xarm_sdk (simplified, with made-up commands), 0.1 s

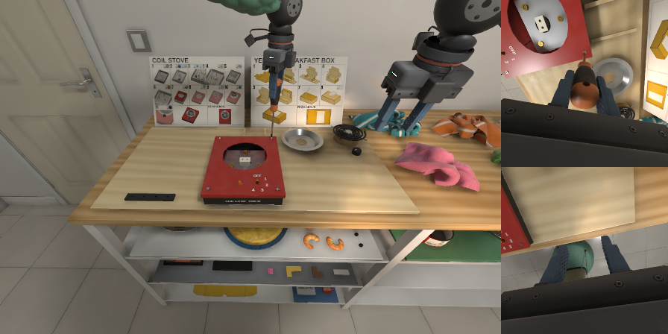R 528 -301 264, 14 0 -99, 0 -100 0, 50. L 765 -69 244, 0 2 -100, 89 -45 -1, 32. Base. Camera 146 -3 476, 75 1 -66, 2 -100 0
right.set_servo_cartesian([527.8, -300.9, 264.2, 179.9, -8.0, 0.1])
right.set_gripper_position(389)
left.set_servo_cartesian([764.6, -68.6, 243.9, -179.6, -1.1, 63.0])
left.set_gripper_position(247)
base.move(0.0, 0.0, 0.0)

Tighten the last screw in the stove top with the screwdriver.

right.set_servo_cartesian([527.6, -301.0, 264.3, 179.9, -8.0, 0.1])
left.set_servo_cartesian([764.5, -69.2, 236.6, -179.6, -1.1, 63.5])
left.set_gripper_position(176)
base.move(-0.1, -0.1, 0.0)
